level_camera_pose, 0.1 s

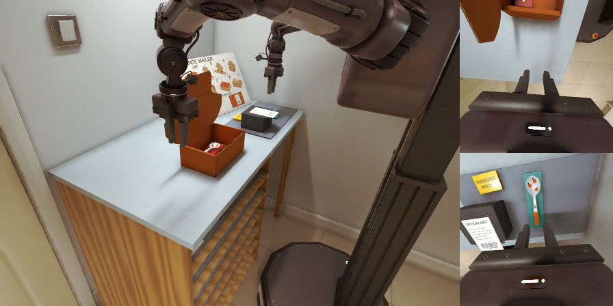R 219 376 1251, 0 100 0, 52 0 86, 28. L -127 330 617, 0 100 0, 88 0 -47, 28. Base. Camera 513, 2 51 86, 100 -4 0
R555594563500600500552500586028 L468583404500600500588500453028 B500500500

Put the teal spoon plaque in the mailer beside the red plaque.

R554595563
